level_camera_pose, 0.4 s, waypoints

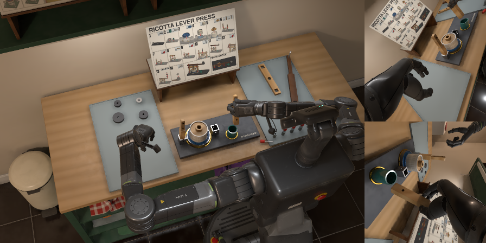R 257 1529 999, -23 63 75, -95 1 -30, 18, tips 15 31 124, 22 64 126, 5 63 125, -10 43 56, -22 42 51. L -130 1496 790, 0 100 0, -34 0 -94, 39, tips 15 -20 124, 24 -73 125, 6 -74 126, -10 -40 66, -22 -39 59. Base. Camera 1708, 1 86 51, 100 -1 0
R564882500477563575405501470018t500500500i500500500m500500500r500500500l500500500 L467874447500600500466500406039t500500500i500500500m500500500r500500500l500500500 B500500500

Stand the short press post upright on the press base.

R545877488471525593404500470003t502532486i498482493m500483493r500501500 Li500501500m500501500
